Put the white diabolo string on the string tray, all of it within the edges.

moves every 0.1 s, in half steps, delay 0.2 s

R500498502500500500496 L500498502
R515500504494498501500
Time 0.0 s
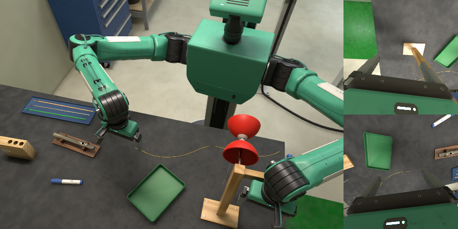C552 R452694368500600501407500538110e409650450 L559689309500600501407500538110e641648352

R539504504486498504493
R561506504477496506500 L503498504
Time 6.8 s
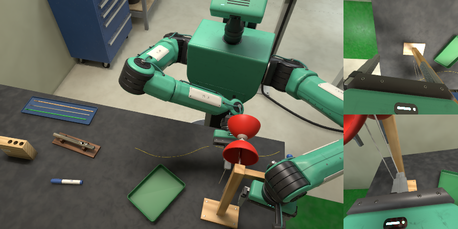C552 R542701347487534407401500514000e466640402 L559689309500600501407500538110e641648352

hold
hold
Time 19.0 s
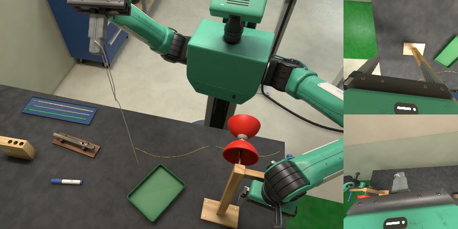C552 R458578349490564424401500514000e438605455 L559689309500600501407500538110e641648352

hold
hold
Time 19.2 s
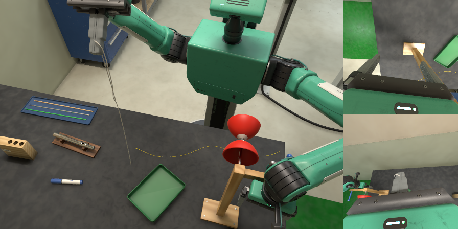C552 R458578349490564424401500514000e438605455 L559689309500600501407500538110e641648352

hold
hold
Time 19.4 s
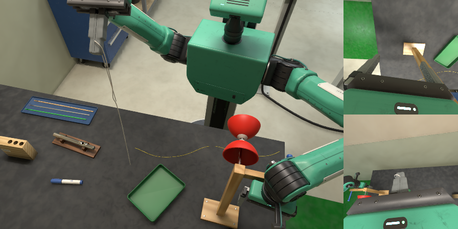C552 R458578349490564424401500514000e438605455 L559689309500600501407500538110e641648352

hold
hold
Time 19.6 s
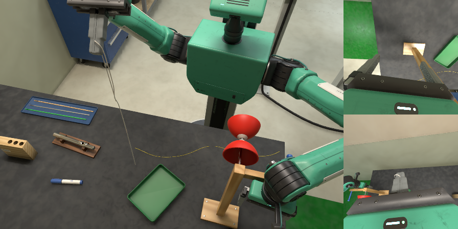C552 R458578349490564424401500514000e438605455 L559689309500600501407500538110e641648352

hold
R502504502
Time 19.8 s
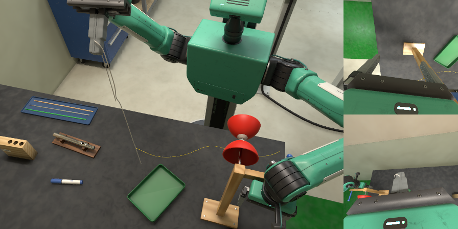C552 R458578349490564424401500514000e438605455 L559689309500600501407500538110e641648352

R508526501502500500500
R516554499506500499500
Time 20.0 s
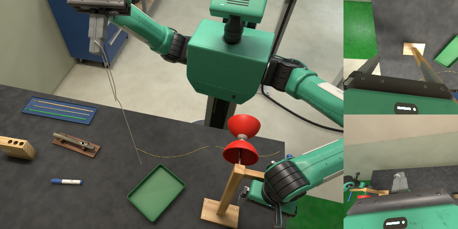C552 R459579349490564424401500514000e438605455 L559689309500600501407500538110e641648352

R524580496508500499500e478520500
R530596495508500499500e476522500
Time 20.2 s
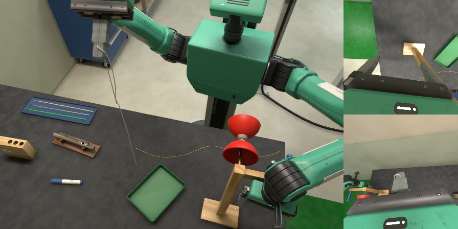C552 R460585348490566425401500514000e436607455 L559689309500600501407500538110e641648352

R532602497510500498500e475526494
R530602497510500498500e476526488
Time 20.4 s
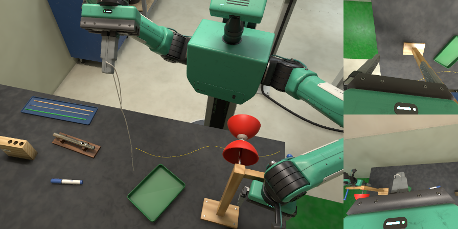C552 R464596347490568427401500514000e433609456 L559690309500600501407500538110e641648352

R530604497510500498500e480526487
R528604498510500498500e481526485
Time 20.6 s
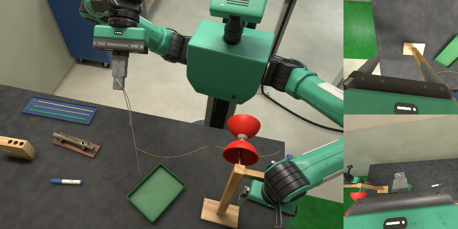C552 R467607347490571430401500514000e430612456 L559689309500600501407500538110e641648352

R524602498510500498500e483526482
R522600498510500498500e485526482
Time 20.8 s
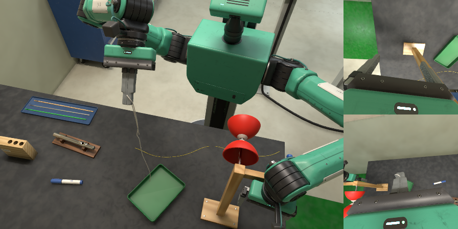C552 R470619346490573433401500514000e428615455 L559689309500600501407500538110e641648352

R521592503508500499500e487526484
R519584507508498499500e490524485
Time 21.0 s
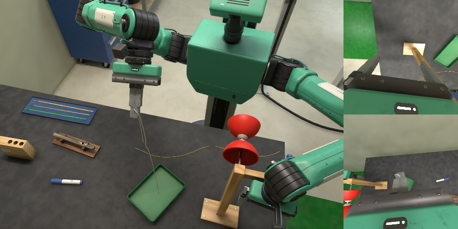C552 R473631345490576435401500515000e426617453 L559689309500600501407500538110e641648352

R522576521508498499500e489520492
R520570533508500499500e486516500
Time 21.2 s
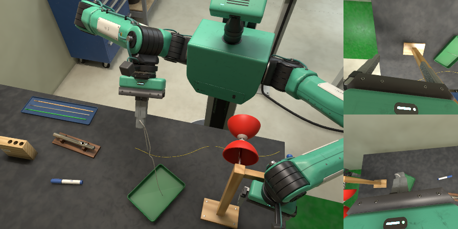C552 R475641346491578438401500514000e425620452 L559690309500600501407500538110e641648352

R502566536508500499500e479520507
R481564531508500499500e472530513
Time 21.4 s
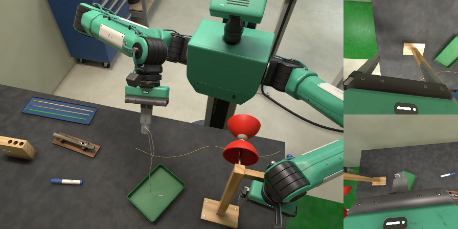C552 R477647348491579439401500514000e424621452 L559689309500600501407500538110e641648352

R466566516508500499500e473534508
R459566498508500499500e476536500
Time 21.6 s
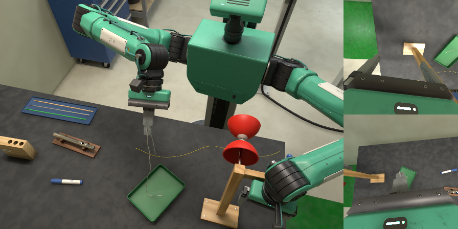C552 R475656352492581442401500514000e420624455 L559689309500600501407500538110e641648352

R465564481506500499500e484534486
R473564472506500499500e492530475
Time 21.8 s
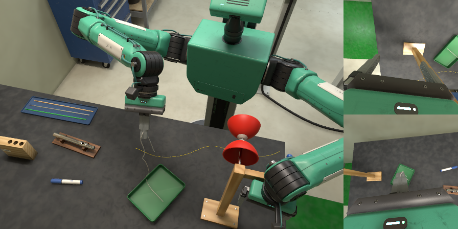C552 R471664352492583444401500514000e417628455 L559689309500600501407500538110e641648352

R484564464508500499500e500526465
R496562460506500499500
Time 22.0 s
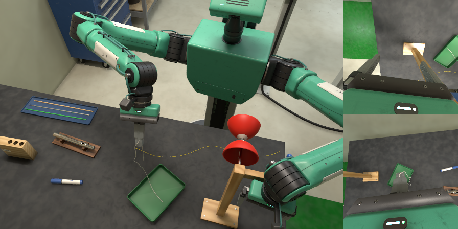C552 R468671349493584446401500514000e416631453 L559689309500600501407500538110e641648352

R512562460506500499500
R523560464506500499500
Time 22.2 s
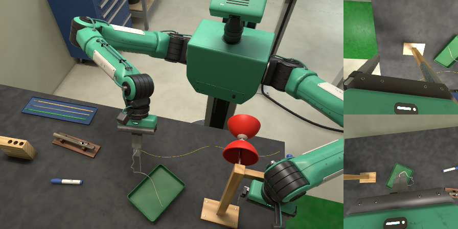C552 R467679344493586449401500514000e417634449 L559689309500600501407500538110e641648352

R534560472506500499500
R540562481506500499500e526514449
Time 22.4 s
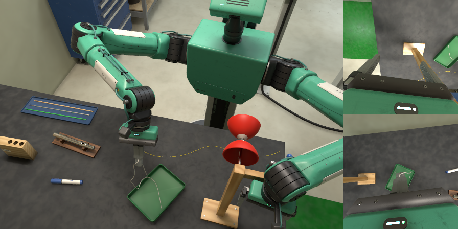C552 R469686340493587451401500514000e418636443 L559689309500600501407500538110e641648352

R544564495506500499500e526510457
R544562507506500499500
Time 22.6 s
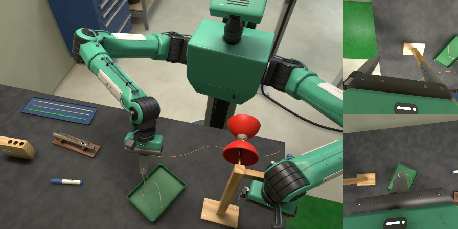C552 R473693337494588453401500514000e421638438 L559689309500600501407500538110e641648352

R540562522506500499500
R534564533506500499500
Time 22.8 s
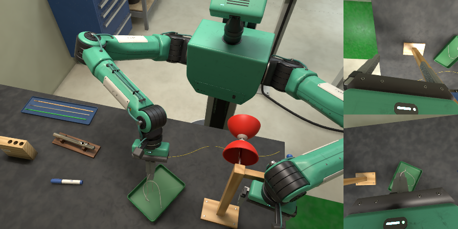C552 R478700337494589456401500514000e423639434 L559689309500600501407500538110e641648352

R521564541508500499500
R507564543508500499500e491520497
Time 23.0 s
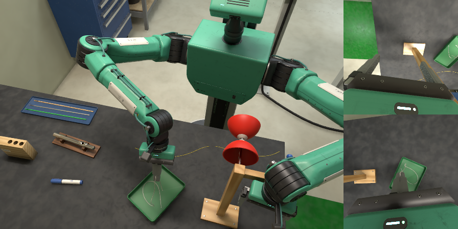C552 R482708341494590458401500514000e423641432 L559689309500600501407500538110e641648352

R491566542506500499500
R479566536506500499500
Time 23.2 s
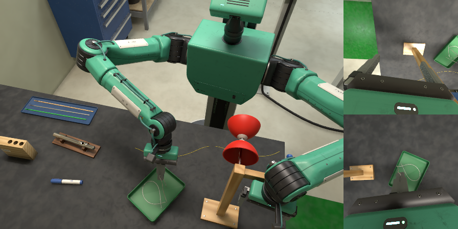C552 R483715345494592461401500514000e422643432 L559689309500600501407500538110e641648352

R469566519
R466566501e486536500
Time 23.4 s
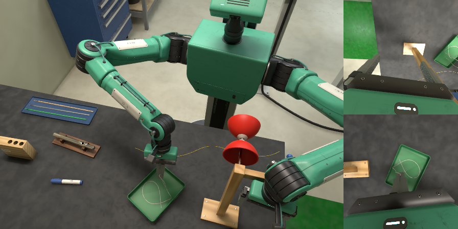C552 R481723349495593463401500514000e420647433 L559689309500600501407500538110e641648352

R471568486e496534488
R482566477
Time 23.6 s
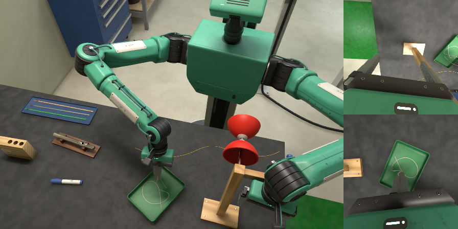C552 R477730349495593463401500514000e418651433 L559689309500600501407500538110e641648352

R494560477
R505550481
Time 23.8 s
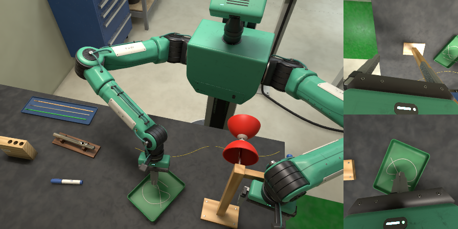C552 R475738347495593463401500514000e418655431 L559689309500600501407500538110e641648352

R512536488
R512524496
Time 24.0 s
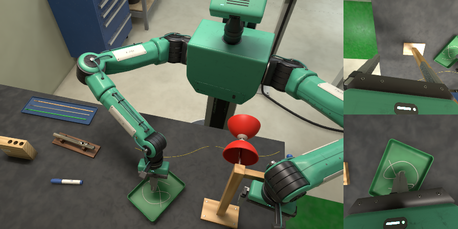C552 R476744344495593463401500514000e419659428 L559689309500600501407500538110e641648352

R506512501
hold
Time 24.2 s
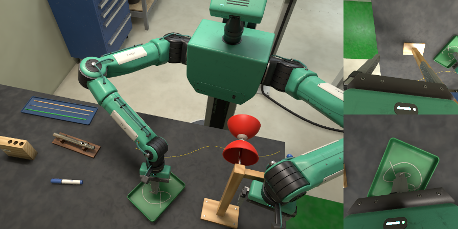C552 R477747343495593463401500514000e420661427 L559689309500600501407500538110e641648352

hold
R500498502
